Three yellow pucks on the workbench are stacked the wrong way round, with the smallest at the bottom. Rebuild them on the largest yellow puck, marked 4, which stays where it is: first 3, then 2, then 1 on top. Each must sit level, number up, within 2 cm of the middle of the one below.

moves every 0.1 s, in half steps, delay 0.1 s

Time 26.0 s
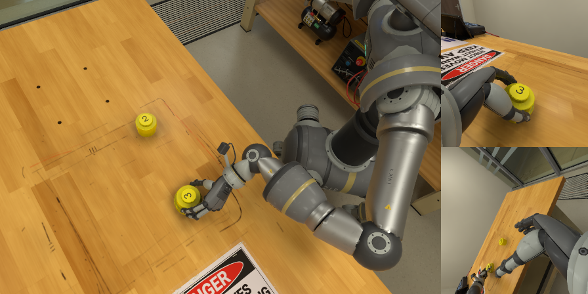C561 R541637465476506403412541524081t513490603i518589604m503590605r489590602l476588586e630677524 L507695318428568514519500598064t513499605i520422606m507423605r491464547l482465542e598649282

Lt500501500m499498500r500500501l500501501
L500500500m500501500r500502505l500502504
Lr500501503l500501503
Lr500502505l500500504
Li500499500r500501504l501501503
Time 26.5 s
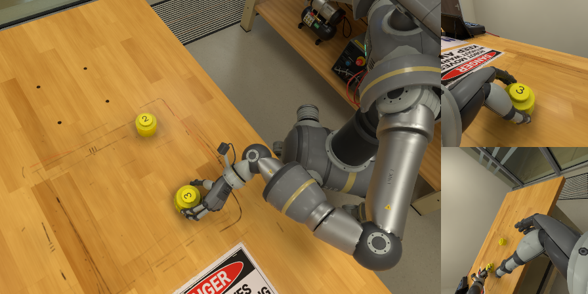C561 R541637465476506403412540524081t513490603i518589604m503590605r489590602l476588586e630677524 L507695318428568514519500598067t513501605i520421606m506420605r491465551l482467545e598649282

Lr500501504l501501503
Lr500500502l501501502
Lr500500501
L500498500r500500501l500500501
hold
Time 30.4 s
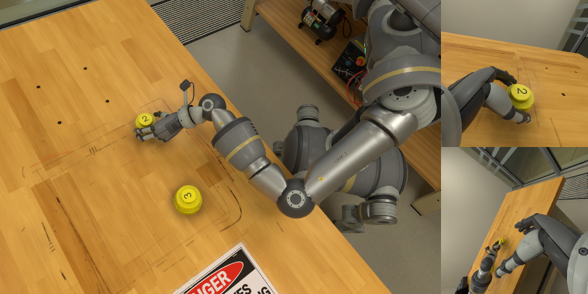C561 R541637465476506403412541525081t513490603i518589604m503590605r489590602l476588586e629677525 L474694371438565543557500582063t513498605i520423606m505422606r492466556l482467550e568672313

Lt500496500i500501500m500502499
Lt501489500i500503500m500503499r500500498l500499499
Lt501481499i499506500m500506499l501500498
L500498500t501481498i499509500m500509499r500500497
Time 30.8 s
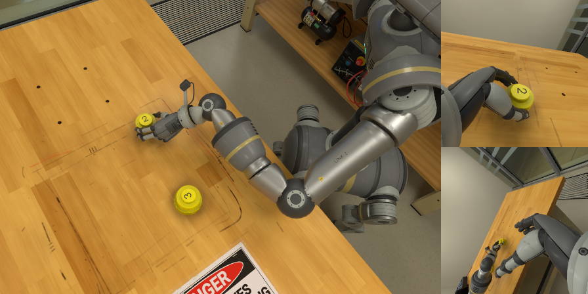C561 R541637465476506403412541524081t513490603i518589604m503590605r489590602l476588586e629677525 L475694371438565543557500582054t513493605i520426606m505427605r492466555l482467549e568672313

L500482500t501481497i499511499m500511498l501500498e494486497
L503460496r500500498l501500498
L513446479500496500500r500500498
L529446457500492500500r500500498l500500498
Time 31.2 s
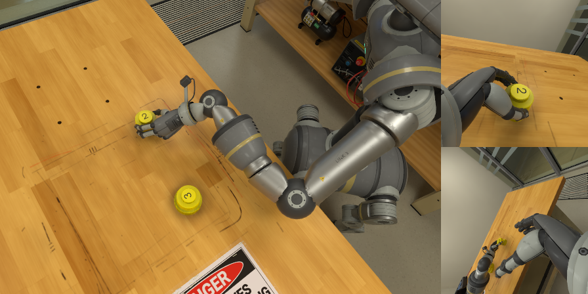C561 R541637465476506403412540524081t513490603i518589604m503590605r489590602l476588586e629677525 L475688370438565543557500582052t513492605i520427605m505428605r492466552l483467547e568669312

L542462435500486500500
L550484422500480500500m500509499r500500498l500500498e542476444
L555494417500478500500e546474442
L554494415500478500500e550472445
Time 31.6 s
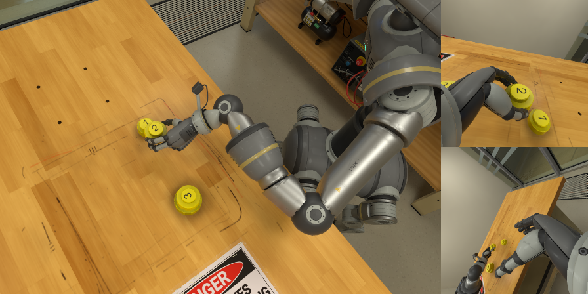C561 R541637465476506403412540524081t513490603i518589604m503590605r489590602l476588586e630677524 L485681355433565535546500589052t513492604i520427605m505428605r492467550l482467545e574664302

L554496415500478500500r500499498l500499499e551470448
L554494415500476500500e552462453
L555496417499476498500
L553496418500480500500
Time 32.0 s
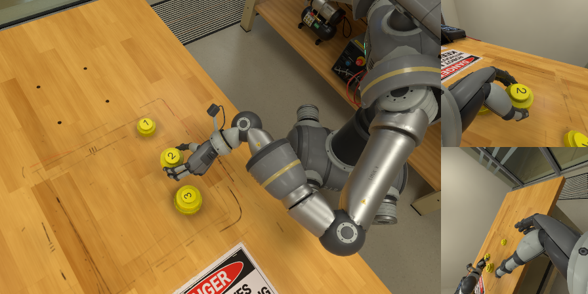C561 R541637465476506403412540524081t513490603i518589604m503590605r489590602l476588586e629677525 L497680336427565523530500595052t513492604i520427605m505428605r492466548l482466544e585657290

L548502425500484500500
L538508437500488500500
L527518458
L516526475
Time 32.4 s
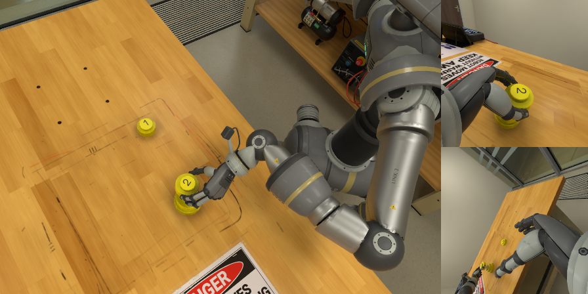C561 R541637465476506403412540524081t513490603i518589604m503590605r489590602l476588586e630677524 L507682319425565515519500598052t513492604i520427605m505428605r492466548l482466543e599645281

L506518490499500498500
L501506497
hold
hold
L497506502501500497500
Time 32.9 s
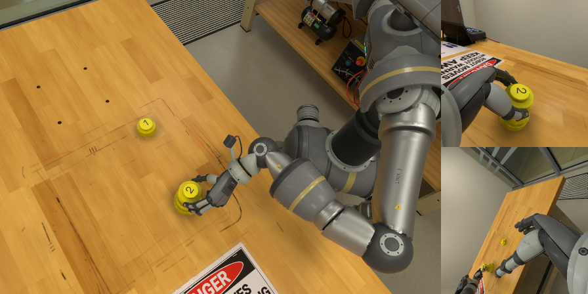C561 R541637465476506403412541524081t513490603i518589604m503590605r489590602l476588586e630677524 L508685318426565514519500598052t513492604i520427605m505428605r492466548l482466543e599644280

L495512503499500494500
L497516502
L500516500
L500516500
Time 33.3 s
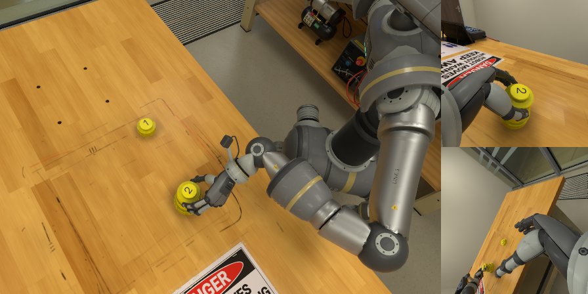C561 R541637465476506403412541524081t513490603i518589604m503590605r489590602l476588586e630677524 L507687318428568514519500598052t513492604i520427605m505428605r492466548l482466543e598646281

L500514500
hold
hold
Lt500485499i499507500m500507500r500499499l500499500
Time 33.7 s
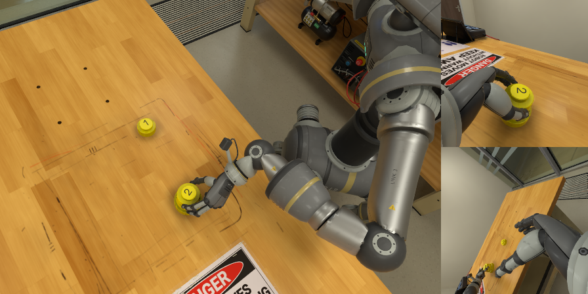C561 R541637465476506403412540525081t513490603i518589604m503590605r489590602l476588586e630677525 L507689318427567514519500598052t513492604i520427605m505428605r492466548l482466543e598647281

L500502500t500495500i500502500m500502500r500499500l500499500
Lt500501500i500499500m500499500r500501500l500501500
Lr500501500l500501500
Lt500501500i500499500m500499500
Lm500499500
Lt500503500i500497500m500497500
Lt500506500i500496500m500495500r500500502l500500501
Lt500504500m500497500r500499504l500500503
Li500499500r500500504
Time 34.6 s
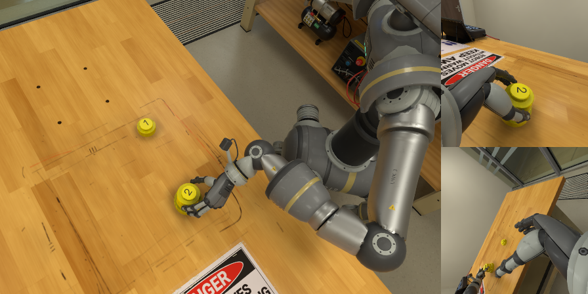C561 R541637465476506403412541524081t513490603i518589604m503590605r489590602l476588586e630677524 L507690318428568514519500598063t513498605i520422605m505422605r492466549l482466544e598647281

Ll501501505
Lr500500502
hold
Lr500500502
Ll500500501
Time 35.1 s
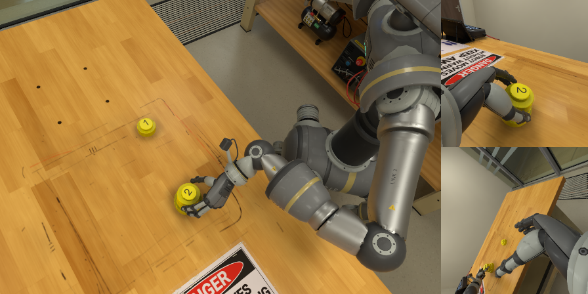C561 R541637465476506403412540524081t513490603i518589604m503590605r489590602l476588586e630677524 L507690318428567514519500598064t513499604i520422605m505422605r492466553l482467549e598647281

L502496499t500502500i500499500m500499500r500500502
L508480498t500503500i500498500m500497500
L513462499
L515444510500502500500
L508436523500506500500
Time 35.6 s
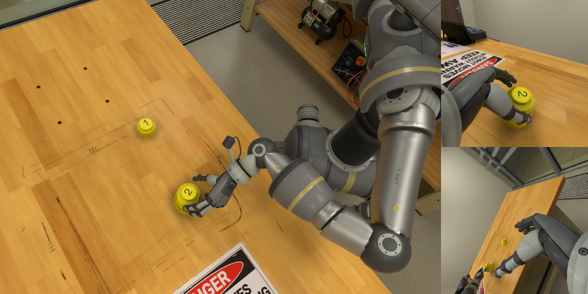C561 R541637465476506403412540524081t513490603i518589604m503590605r489590602l476588586e630677524 L509685318428567514519500598069t513502604i520420605m505420605r492466555l482467550e600644280

L484456545500512500500
L460482568500516500500e452546525
L448498579502520499500
L448500579501522502500
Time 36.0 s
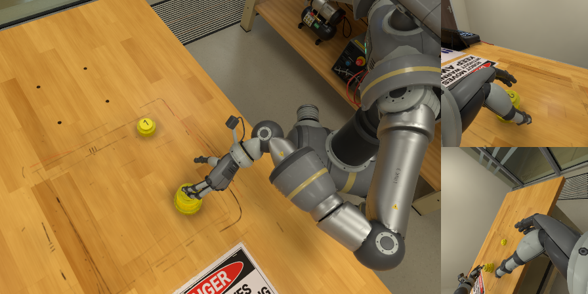C561 R541637465476506403412541525081t513490603i518589604m503590605r489590602l476588586e630677524 L506676328429568520527500596070t513502604i520420605m505419605r492466555l482467550e595647283

L451502577501522502500
L451508577500522500500
L449518577500522500500
L451528573501522502500e458532544
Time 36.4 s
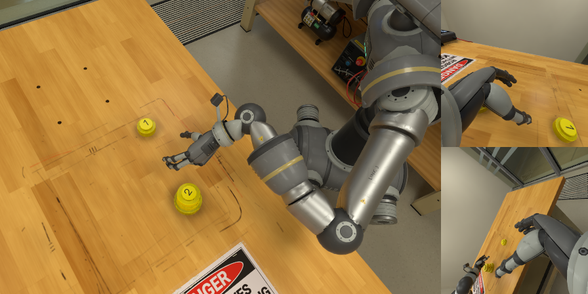C561 R541637465476506403412540525081t513490603i518589604m503590605r489590602l476588586e629677525 L495677346433567532543500590070t513502604i520420605m505419605r492466555l482467550e583658292

L459536566501518502500e467528539
L467540555501514502500
L474538544500510500500
L481532531
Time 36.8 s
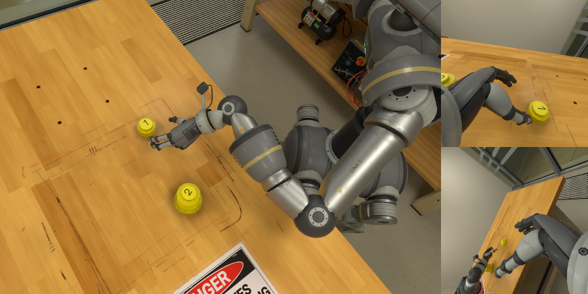C561 R541637465476506403412540525081t513490603i518589604m503590605r489590602l476588586e629677525 L485684361438567541555500583070t513502604i520420605m505419605r492466555l482467550e575665301

L489518517
hold
hold
hold
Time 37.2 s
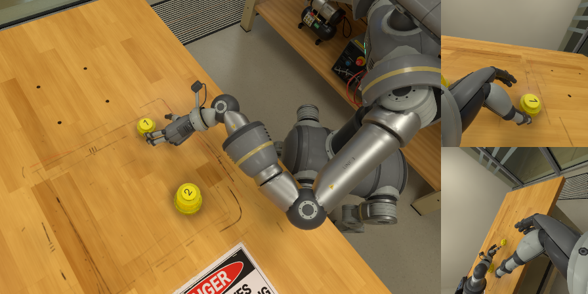C561 R541637465476506403412540525081t513490603i518589604m503590605r489590602l476588586e629677525 L483689366439567542557500582070t513502604i520420605m505419605r492466555l482467550e573668306

L488516507
L475534516
L470542521
L472538520
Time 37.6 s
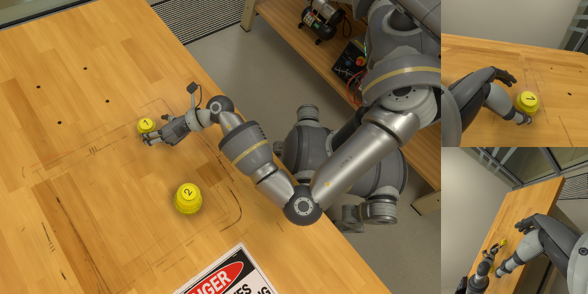C561 R541637465476506403412541525081t513490603i518589604m503590605r489590602l476588586e629677525 L479693368439567542557500582070t513502604i520420605m505419605r492466555l482467550e571670308

L477530517e488510523
L483524511
L490512506
hold
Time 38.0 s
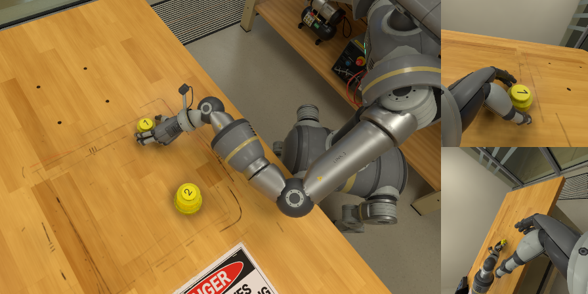C561 R541637465476506403412541524081t513490603i518589604m503590605r489590602l476588586e629677525 L474700371439567542557500582070t513502604i520420605m505419605r492466555l482467550e569673314

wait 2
Lt500496500i500504500m500504500
Lt500493500i500507500m500507500
Lt500490500i500510500m500510500
Lt499489500i500511500m500511500
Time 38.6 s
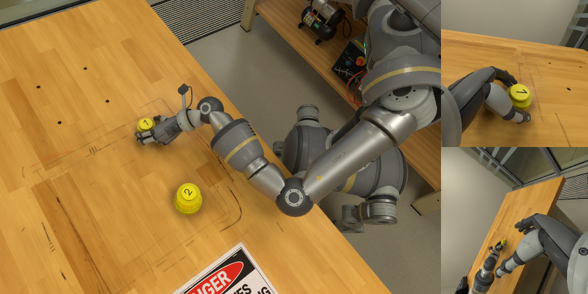C561 R541637465476506403412540525081t513490603i518589604m503590605r489590602l476588586e629677525 L474700371439567542557500582060t513497605i520425605m505424605r492466555l482467550e568674314

Lt499495500i500505500m500505500
Lt499500500i500501500m500505500
Lt500496500i499502500m500501500
Lt501487499i499506500m500505499r500500498l500500498
Lt502479497i499510499m500507498
Lm500508498r500500497l501500498
